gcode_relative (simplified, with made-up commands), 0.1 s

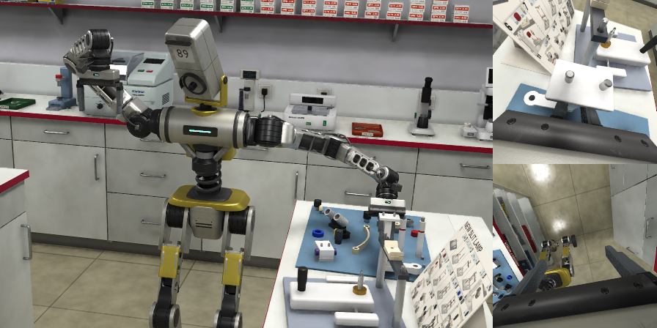R 301 -268 483, 0 0 -100, 0 -100 0, 110. L 235 631 132, 70 3 -71, 5 -100 0, 21. Base. Camera 2003 468 846, -95 -15 -28, -17 98 4

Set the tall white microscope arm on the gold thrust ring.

T2 G91 G1 X1.4 Y-8.2 Z16.6 A-0.4 B0.6 C0.5 S0.0
